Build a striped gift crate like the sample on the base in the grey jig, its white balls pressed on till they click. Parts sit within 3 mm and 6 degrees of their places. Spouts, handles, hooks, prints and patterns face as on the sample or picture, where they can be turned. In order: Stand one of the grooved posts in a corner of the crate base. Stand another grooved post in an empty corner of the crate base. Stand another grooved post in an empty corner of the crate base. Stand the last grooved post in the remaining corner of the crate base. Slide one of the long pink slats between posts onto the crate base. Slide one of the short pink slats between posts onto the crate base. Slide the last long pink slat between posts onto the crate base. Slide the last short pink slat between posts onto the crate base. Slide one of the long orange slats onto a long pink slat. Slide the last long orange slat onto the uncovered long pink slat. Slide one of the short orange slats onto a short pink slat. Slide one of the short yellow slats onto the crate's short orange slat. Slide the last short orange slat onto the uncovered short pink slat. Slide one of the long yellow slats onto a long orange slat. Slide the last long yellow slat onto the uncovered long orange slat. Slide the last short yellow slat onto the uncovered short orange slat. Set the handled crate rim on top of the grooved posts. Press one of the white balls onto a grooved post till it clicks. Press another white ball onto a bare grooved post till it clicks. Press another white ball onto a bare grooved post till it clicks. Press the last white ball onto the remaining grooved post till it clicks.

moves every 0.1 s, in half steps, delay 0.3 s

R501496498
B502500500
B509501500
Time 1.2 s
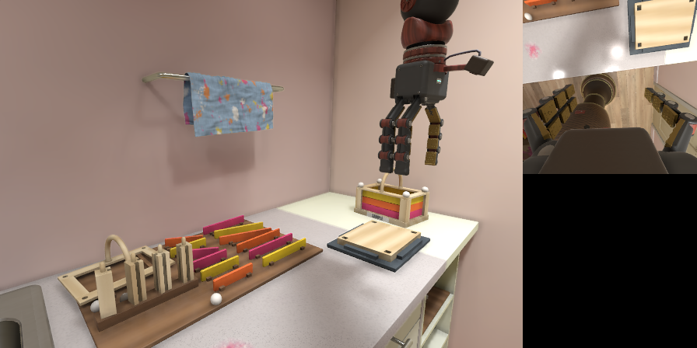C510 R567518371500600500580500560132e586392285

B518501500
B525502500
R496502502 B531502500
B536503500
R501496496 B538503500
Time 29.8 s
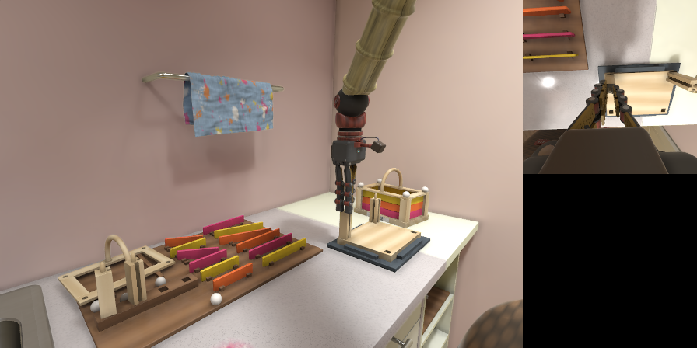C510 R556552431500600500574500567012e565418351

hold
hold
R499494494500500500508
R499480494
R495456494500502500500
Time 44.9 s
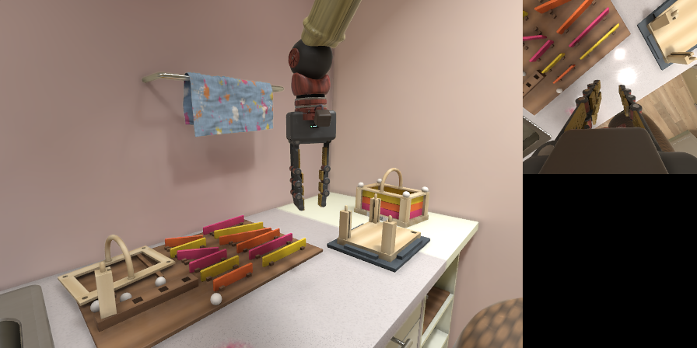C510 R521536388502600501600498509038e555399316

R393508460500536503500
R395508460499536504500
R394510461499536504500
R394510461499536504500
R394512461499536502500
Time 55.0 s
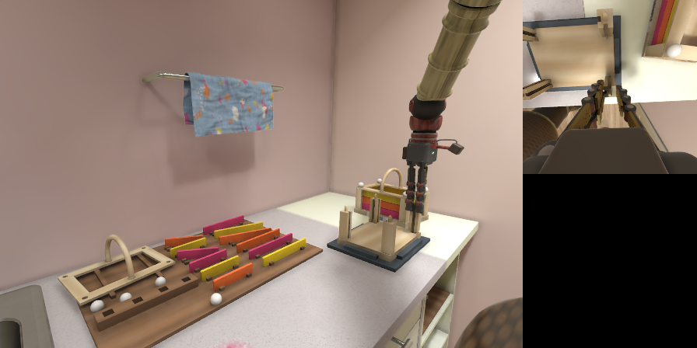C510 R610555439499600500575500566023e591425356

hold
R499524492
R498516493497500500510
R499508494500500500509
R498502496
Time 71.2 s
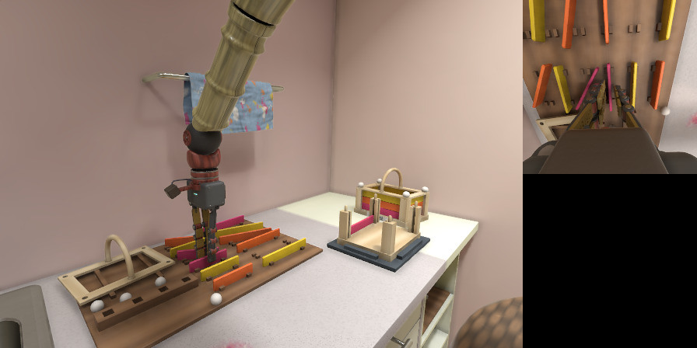C510 R465573404499600500567500426018e517434344

hold
hold
hold
hold
hold
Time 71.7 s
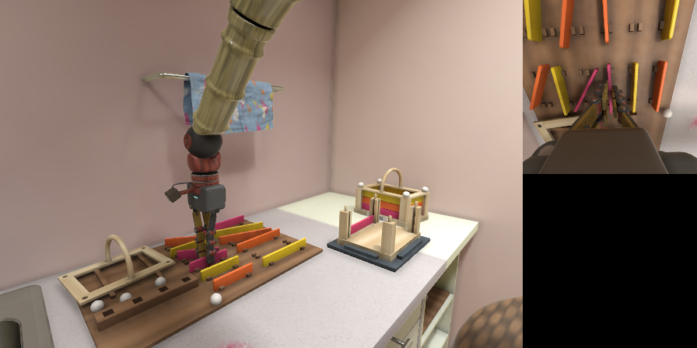C510 R465575404499600500567500426006e517435345

R504490498
R504476498
R510454500500496500500
R520434503500492500500
R541424505500484500500
R566424509498474499500
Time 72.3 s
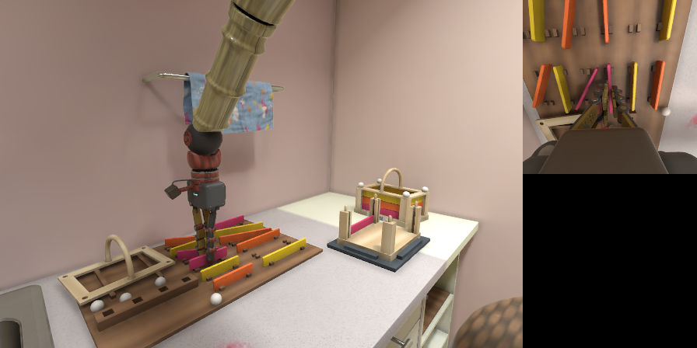C510 R465572404499600500567501426005e517434344

R582434511498466499500
R586446512498462499500
R588458513500462497500
R586466514500462497500
R586470514500462497500
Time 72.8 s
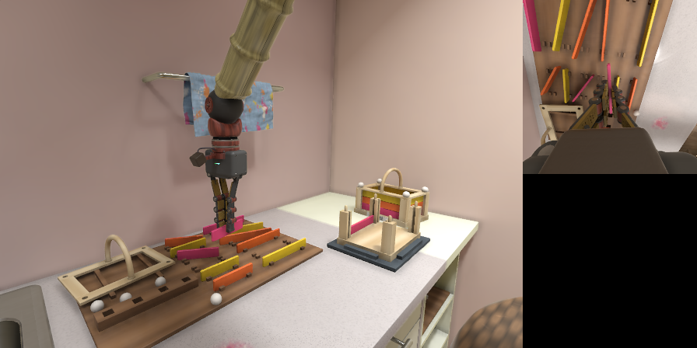C510 R477556406499600500580501439005e528422339

R588472513501462498500
R589476511500462500500
R587480510498462499500
R585482513500462497500
R585486513501462498500
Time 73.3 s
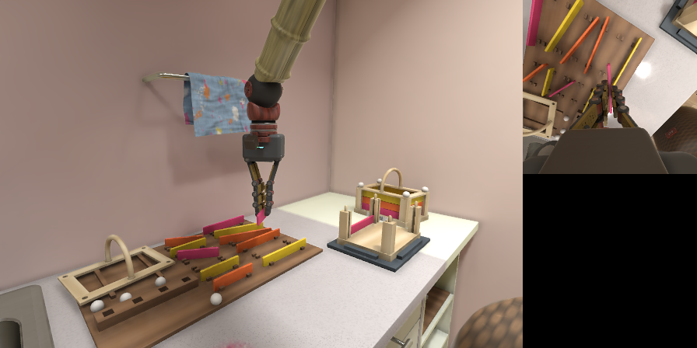C510 R501547410499600500596501474005e541414337

R584488510501462498500
R586490509501462498500
R586490512501462498500
R586492512500462500500
R584496510498462499500
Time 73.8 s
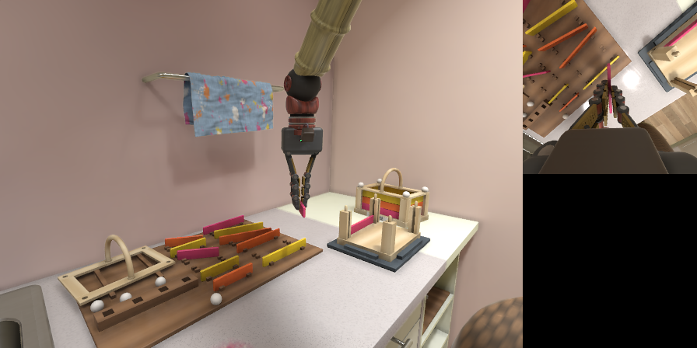C510 R524543413499600500600501508005e552410336

R583496512500462497500
R583498512501462498500
R583500509501462498500
R580502507501464498500
R571500508501468498500
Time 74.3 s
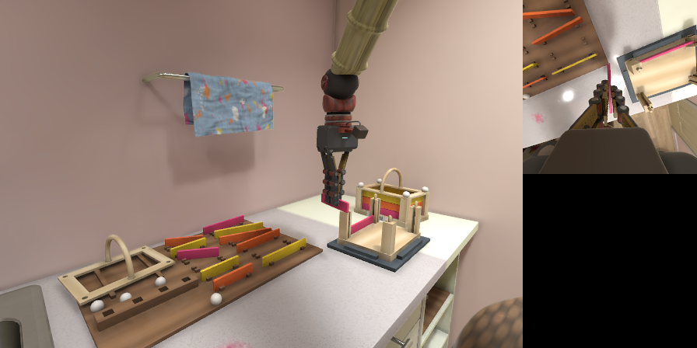C510 R546543417499600499591501542005e561409336

R554500505501476498500
R535500503501484498500
R520498500501490498500
R508498499
R502496497500498500500
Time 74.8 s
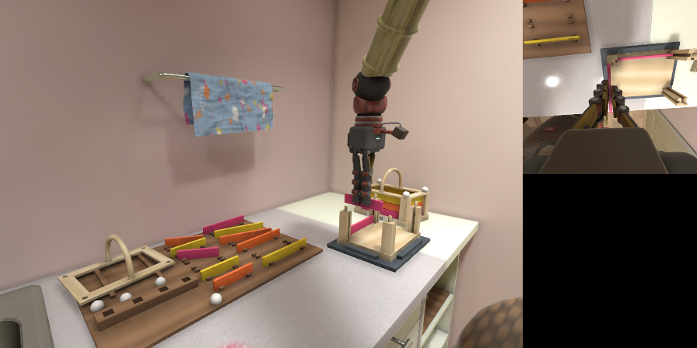C510 R563544420499600500577501564005e569409338

hold
hold
hold
hold
R501498496
hold
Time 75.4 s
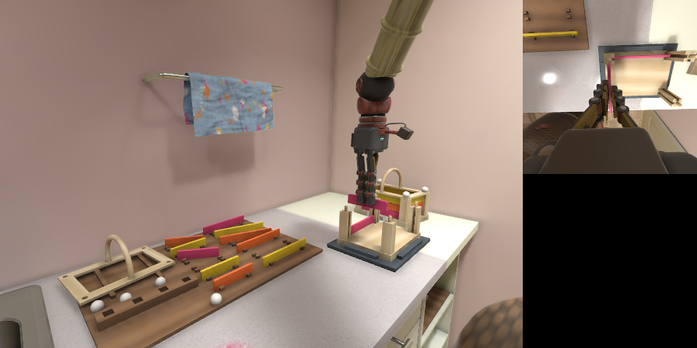C510 R566544420499600500573501568005e570409338

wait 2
R500498497
R500504497
R500512497
R501518496500500497500
R501518496
R498518496
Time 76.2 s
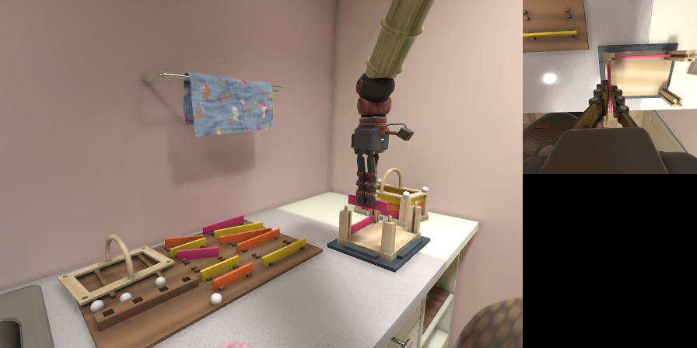C510 R566545420499600500574501568005e570410338

R500514497
R500510497
R500506497
hold
hold
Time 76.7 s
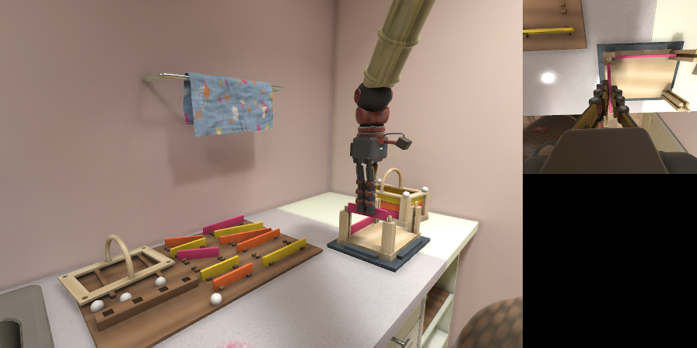C510 R566550420501600499574500568005e570412341

hold
R500502497
R500516497
R500536497
R500556497
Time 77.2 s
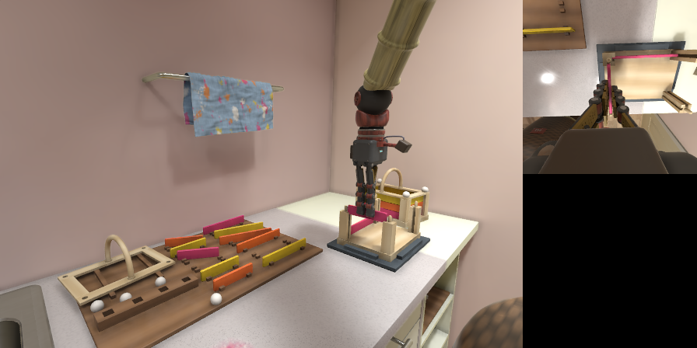C510 R566551420501600500574500568005e570412342

R500562497
R500558497502502501500
R501542496502502501512
R499526494
R500510497
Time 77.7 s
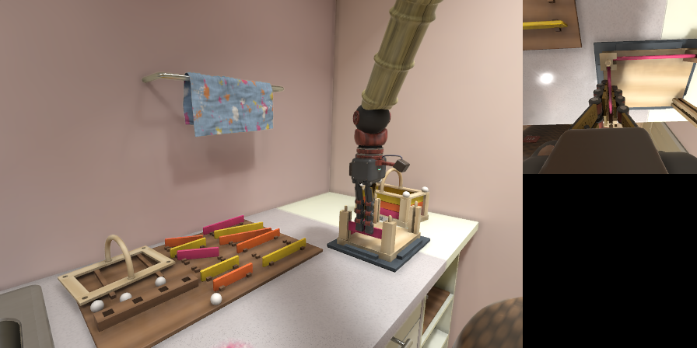C510 R566563420501600499574500568005e570418348

hold
hold
hold
hold
hold
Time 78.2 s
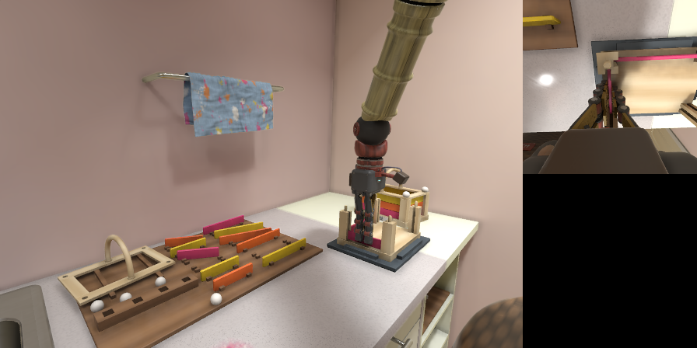C510 R566570420500600499574500567009e570422351

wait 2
R500488497
R500474497
R497448498
R493420500500502500500
R477404508499510502503
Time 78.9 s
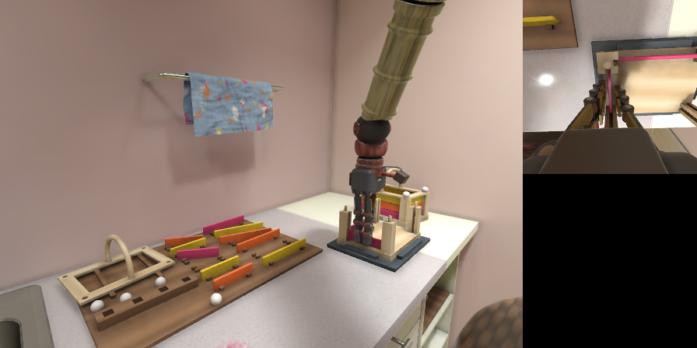C510 R566569420500600500574500567018e570422351

R456406515498520503500
R435424524496528505500
R422446532495534506500
R415468534494538508500
R415484534496538509500
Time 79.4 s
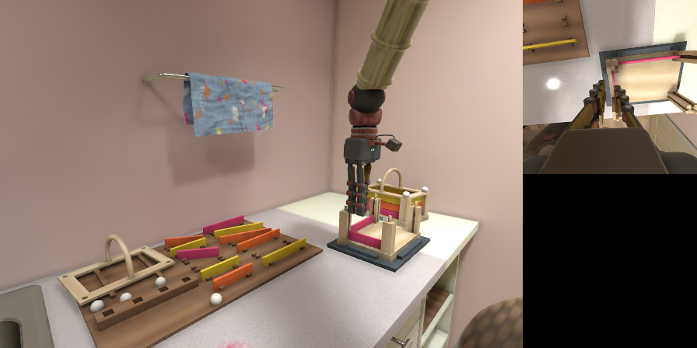C510 R562551421499600499579501562018e568413343

R415494531497538510500
R415500531498538509500
R415506531498540509500
R413512533500540510500
R413516533502538511500
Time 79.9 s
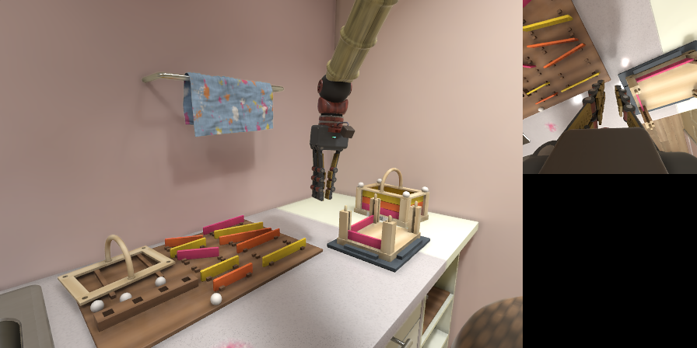C510 R540543431492600496594509532021e561415347

R415520534502538511500
R415522534503538510500
R415524534503538510500
R413526533504538511500
R415528534504540511500
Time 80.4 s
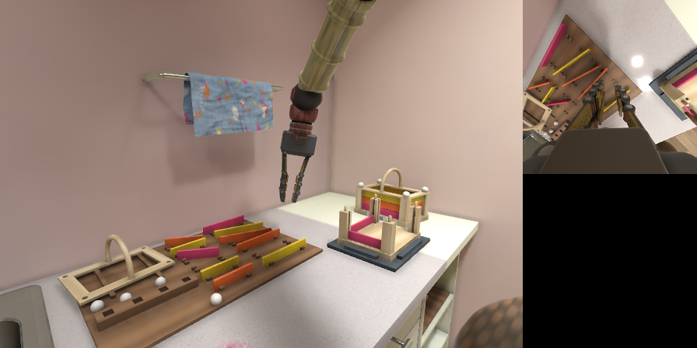C510 R515548441483599500598517494021e553423354

R416530532506540509500
R415530534506538509500
R415532534506538509500
R415534534507538508500
R419534532507538508500
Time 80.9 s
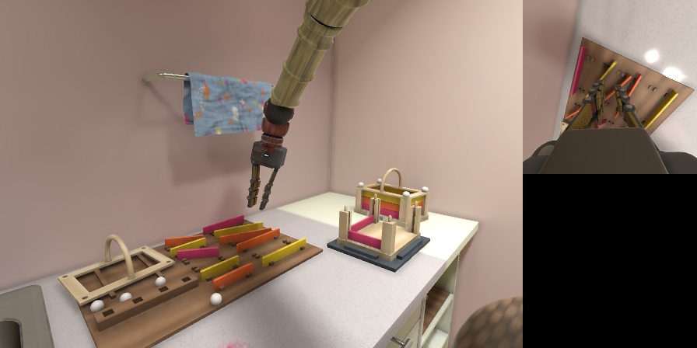C510 R493556451477597509589524461021e542432360

R427530531507534508500
R442524524508526506500
R462514514506518505500
R480506507505512504500
R492500504
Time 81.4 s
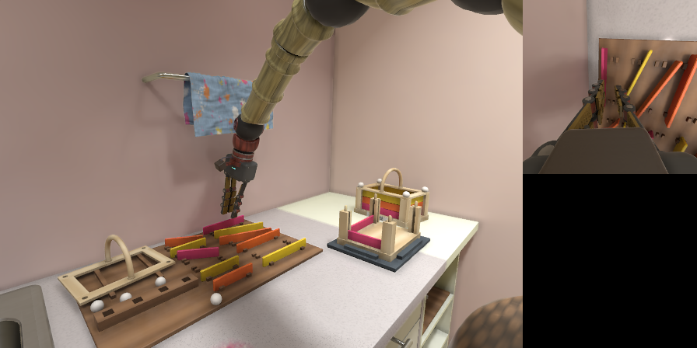C510 R472565460477595521570531436021e531444364

R496498502502502501500
R500498500
hold
hold
hold
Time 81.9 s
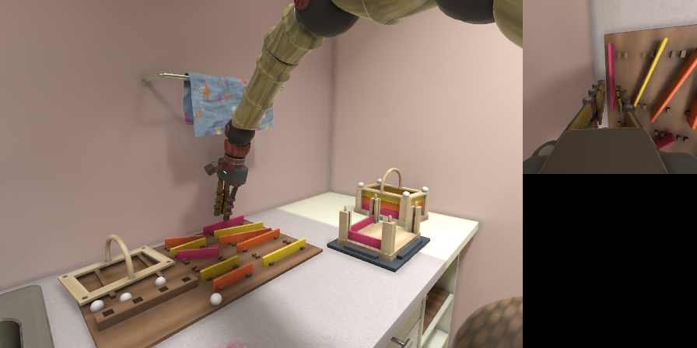C510 R467567462477594525565534432021e527448365

R501500498
R501506498
R500518497
R500528497
R500530497502500501479
R500522500
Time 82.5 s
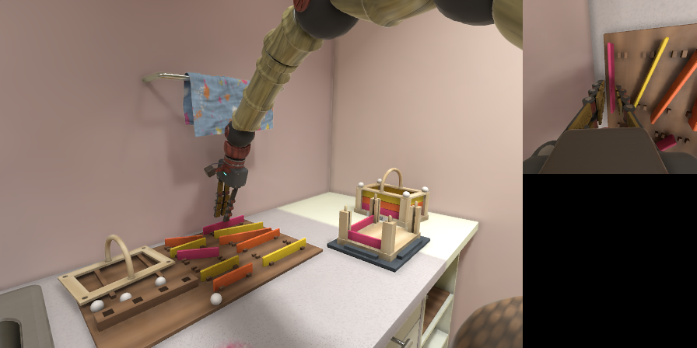C510 R467568462477594525565534432021e527449365

R501510498
R502502497
hold
hold
hold
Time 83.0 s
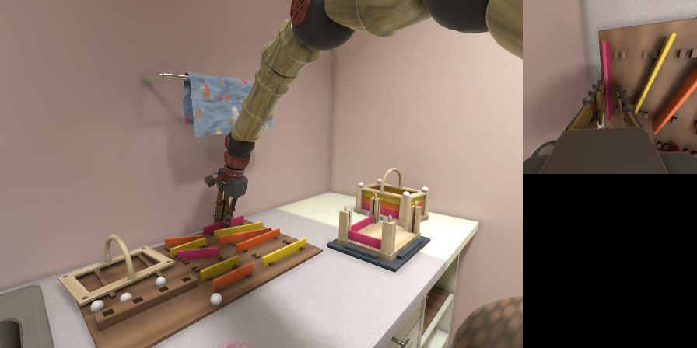C510 R467575462476594525564535432021e526452366

hold
hold
hold
hold
R501488498
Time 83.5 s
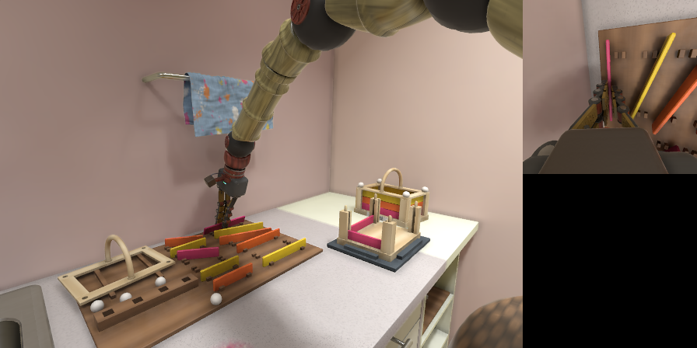C510 R467575462477594525564535432006e526452366

R501476498
R508462496
R522456491498500499500
R544452485497500498500
R569450477495500496500
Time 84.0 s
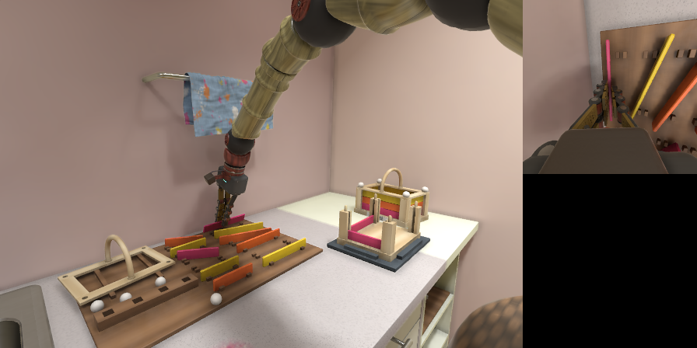C510 R467572462476594525564535432005e526451366

R589448471494500495500
R601450468492500494500
R604456467492500494500
R604460467492500494500
R602462466493500492500
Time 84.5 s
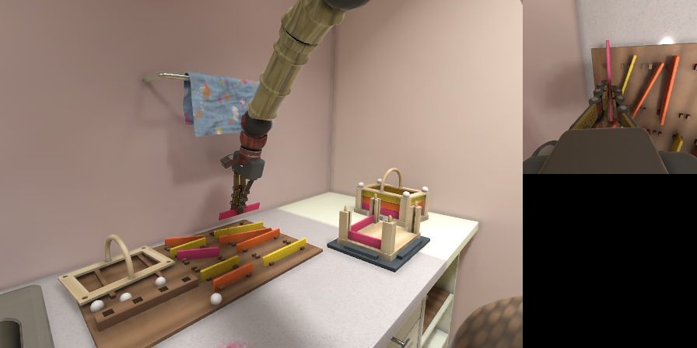C510 R482560457479595523565531431005e534439361

R603462465493500492500
R606466464493502492500
R606466464492502494500
R606468464490500493500
R608470465493500492500
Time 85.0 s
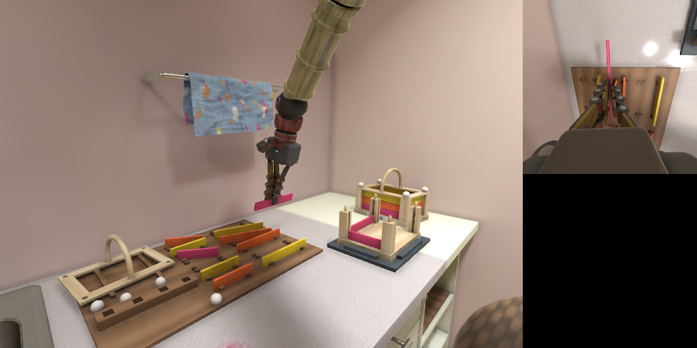C510 R507551449483597518566525429005e547425354

R608474465493500492500
R606474464493500492500
R607476463492500491500
R607480463492500491500
R609484464493500492500
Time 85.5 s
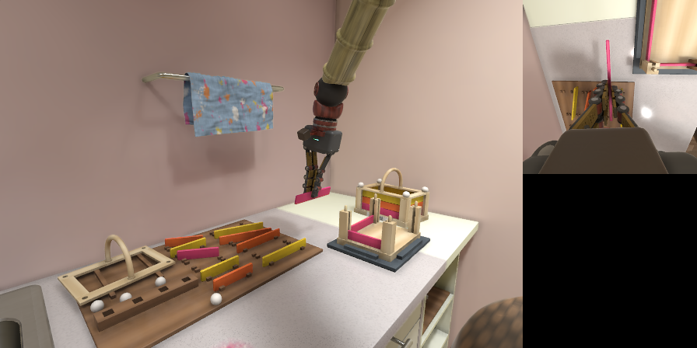C510 R537544440488599512567517428005e560416347

R609488464492502494500
R609490464492502494500
R610498462493500492500
R603504465493500492500
R592510466493500492500
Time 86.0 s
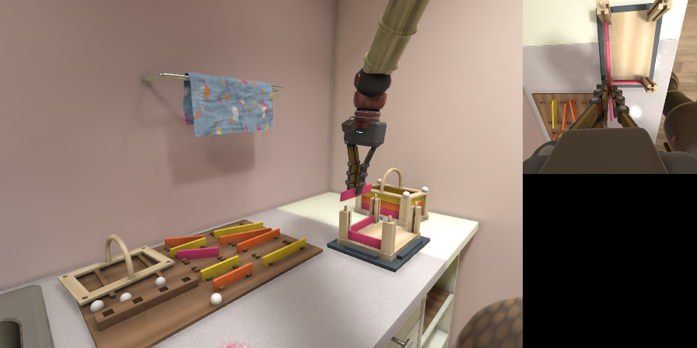C510 R565540431493600505567509426005e571410342

R572514474495500494500
R548514483496500495500
R526508489
R512504494
R506500495
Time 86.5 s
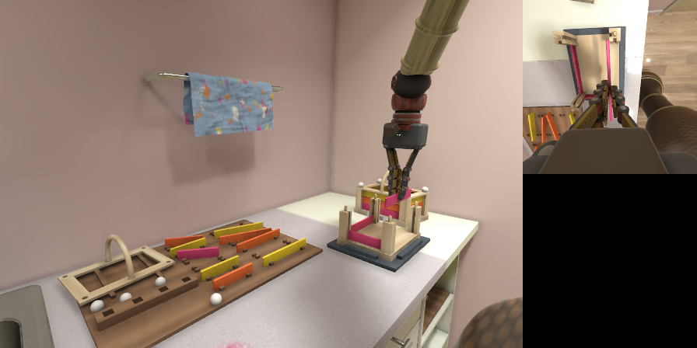C510 R589542423497600501567502426005e580410340

hold
hold
hold
hold
hold
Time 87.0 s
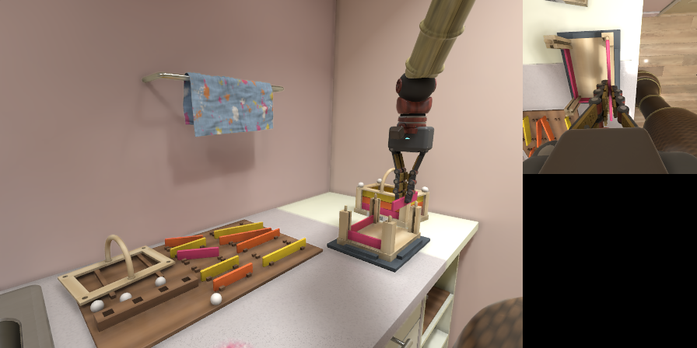C510 R591544423498600500567501426005e581410340

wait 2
R500500497
R498508496
R498516496
R500522497
R500522497
R500518497
R498510496
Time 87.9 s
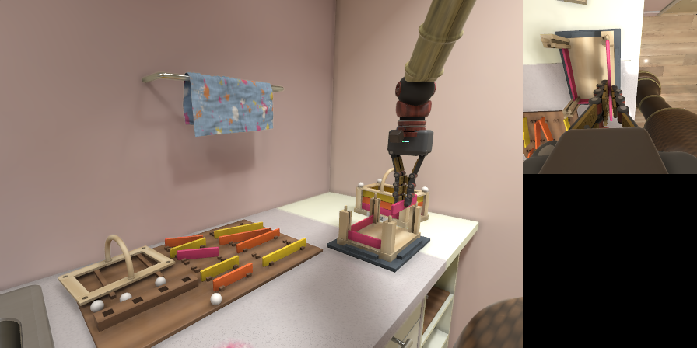C510 R591547423498600500567501426005e581411342

hold
hold
R500496497
hold
R500504497
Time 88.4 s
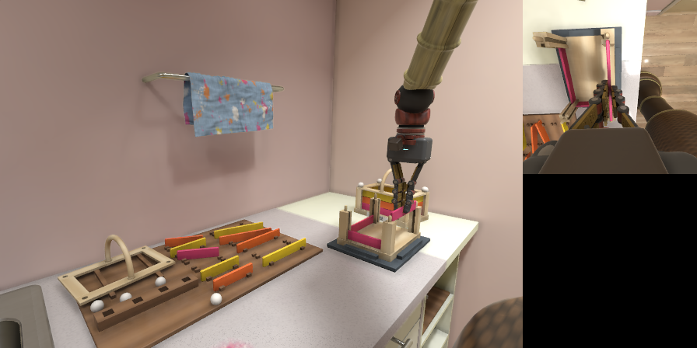C510 R591551423498600500567501426005e582413344

R500518497
R500536497
R500554497
R500560497
R498558496
R498542496503500500512
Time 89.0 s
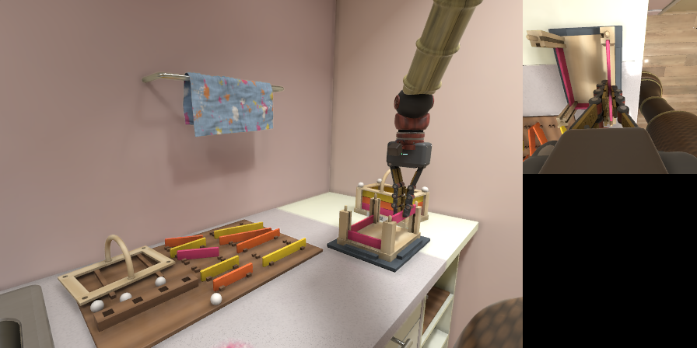C510 R591555423498600500567501426005e582415346

R498526496
R500510497
R500502497
hold
hold
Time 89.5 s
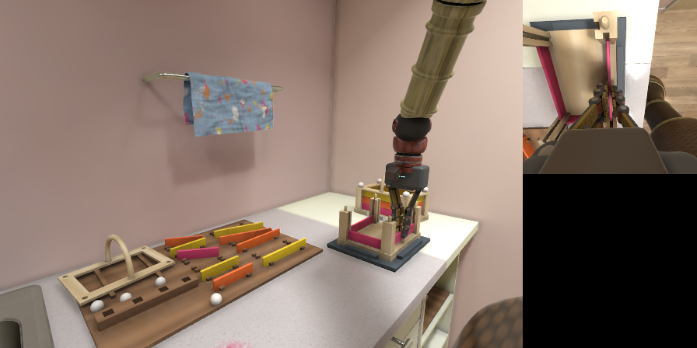C510 R591568423498600500567501426005e583422352

hold
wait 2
R500490497
R500476497
R495452496
R486428495500502500500
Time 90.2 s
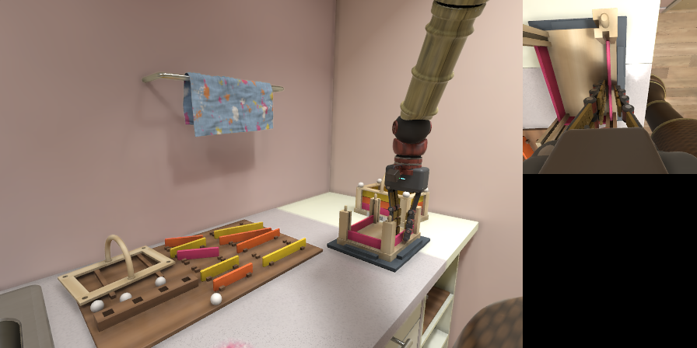C510 R591569423498600500567501426018e583422352

R466416495500504500496
R442418494500506500500
R419432492500510500500
R404446491500512500500
R396462490500512500500
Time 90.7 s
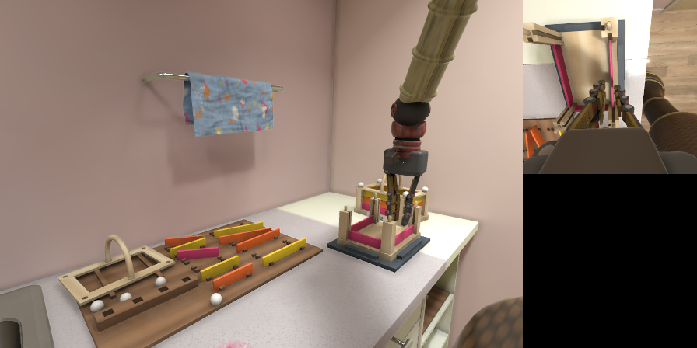C510 R588556422498600501566502425018e580415346

R393476490500512503500
R390486491500514503500
R388494489500514503500
R388500489500514503500
R388506489500514503500
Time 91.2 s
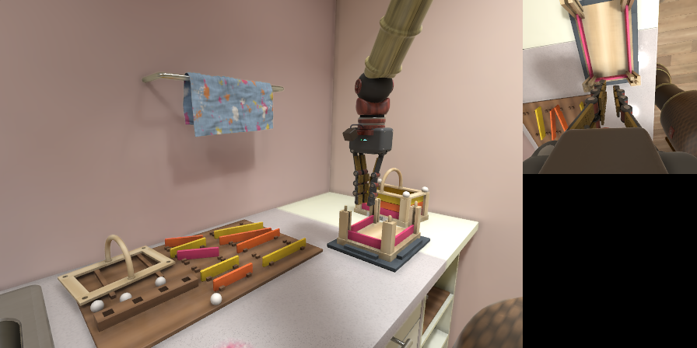C510 R563544421499600501558502419014e569409338

R388510489502512501500
R388514489502512501500
R390516488500514503500
R391518489500514503500
R393520490503512502500
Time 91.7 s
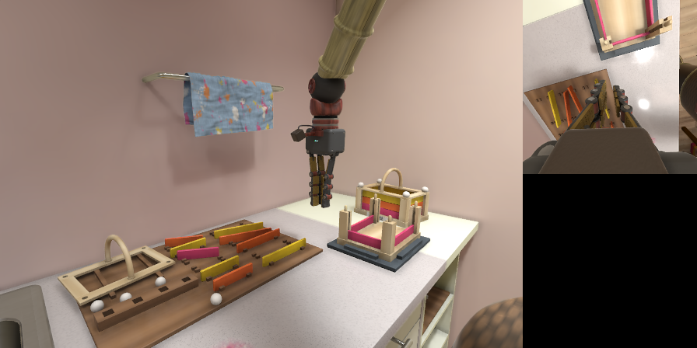C510 R534545419499600502548502412014e556410338

R393524490503512502500
R393526490502512501500
R394526491500512503500
R394528491500512503500
R397530491502514504500
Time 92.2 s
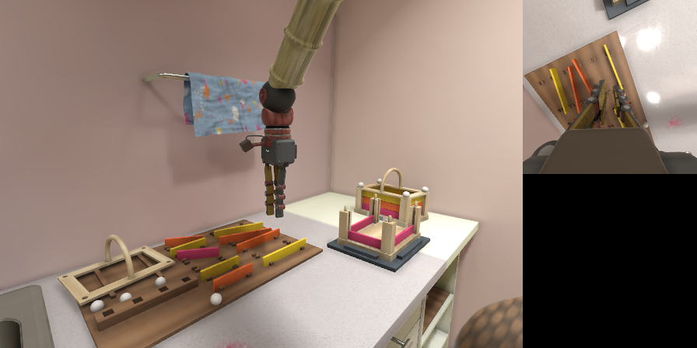C510 R505551416500600503537503407014e542416341

R397532491503514502500
R397532491502512501500
R403530490502510501500
R413528493500510503500
R434522496500508503500
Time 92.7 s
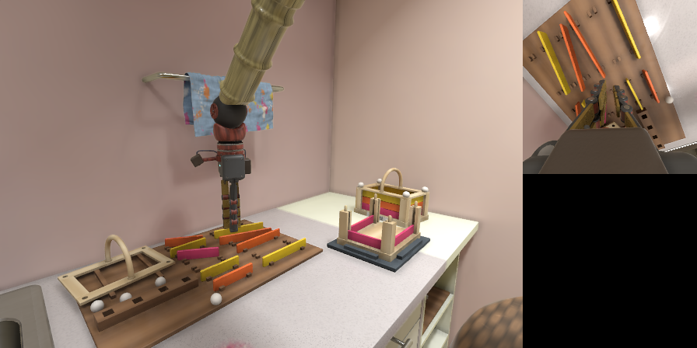C510 R476559414500600504526504403014e526426344

R460514497500506503500
R480506497
R491500498502502501500
hold
R500496500
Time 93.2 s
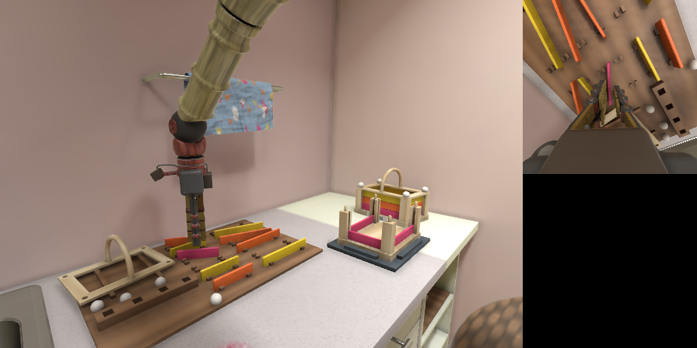C510 R455567413500600504518504402014e513436346

hold
hold
hold
R503500500500500503504
R503508500500498503500
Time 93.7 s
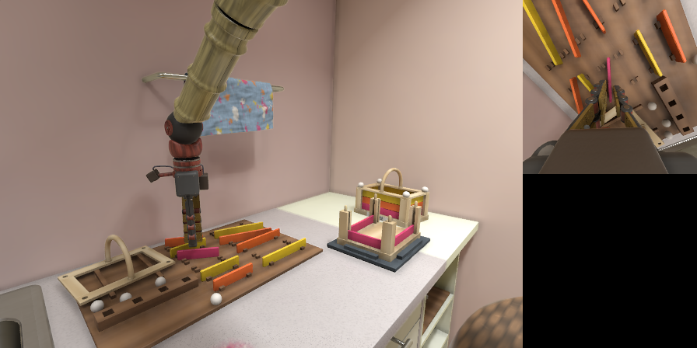C510 R454567413500600505517504402014e512437346

R503518500
R503530500
R503532500
R503524500
R503510500500498503482
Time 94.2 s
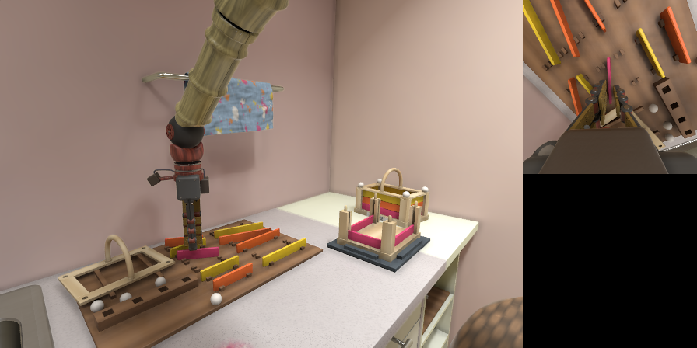C510 R454570413499600505518505402015e512438346

hold
R506496499500500500500
hold
hold
hold
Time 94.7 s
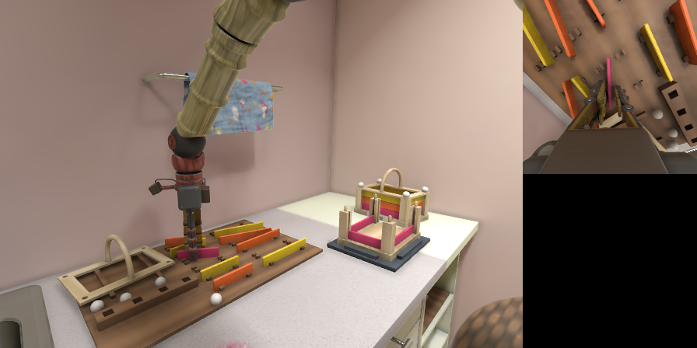C510 R454575413498600505519505402018e511441347

hold
hold
hold
hold
R503488500
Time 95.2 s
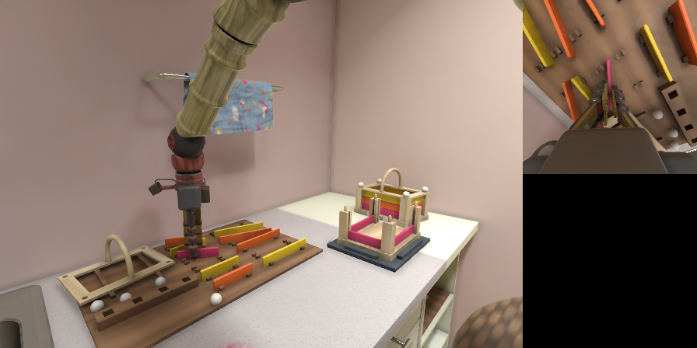C510 R454575413499600505518505402005e511442348

R503474500
R510452500500498500500
R525430503500492500500
R547418510499482502500
R572420516499470502500
R591434522498464499500
R598448523500462497500
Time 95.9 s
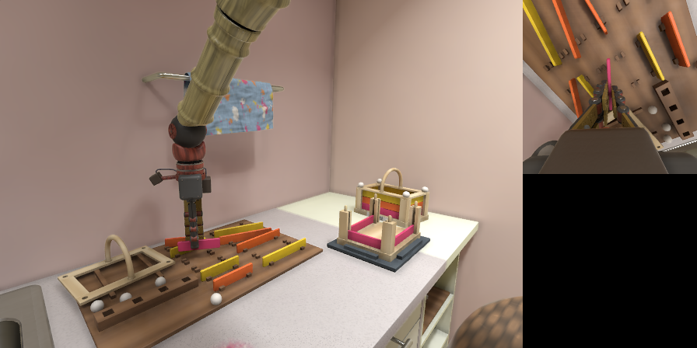C510 R456567413499600505521505402005e514436345

R598460523498460496500
R598466523497460498500
R599470524498460499500
R601474522498460499500
R601476522500460497500
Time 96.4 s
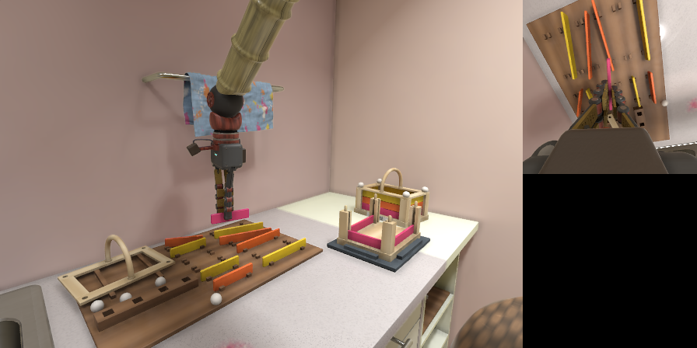C510 R478551418497600504550505414005e529423344

R599478521500460497500
R597482520500460497500
R596484521500460497500
R598486523501460498500
R598488523501460498500
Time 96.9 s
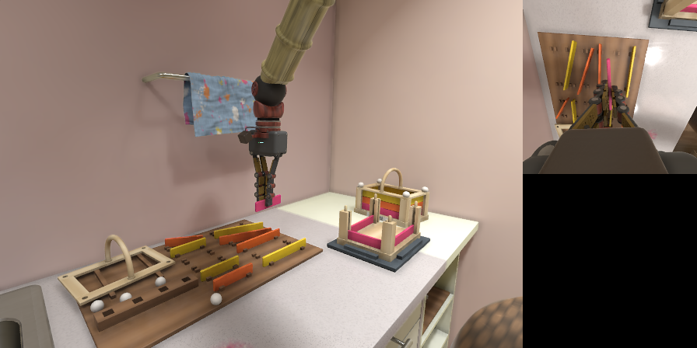C510 R503545425496600501578504437005e543417344

R597488520500460497500
R597490520500460497500
R596492521500460497500
R596494521501460498500
R595494520501460498500
